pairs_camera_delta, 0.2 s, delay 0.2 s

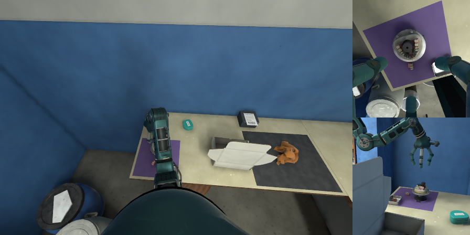R -115 98 790, 1 64 77, 60 61 -52, 80, tips 0 -48 153, 42 24 152, -41 24 152. Base. Camera 1735, 0 -64 -77

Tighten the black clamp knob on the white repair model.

done
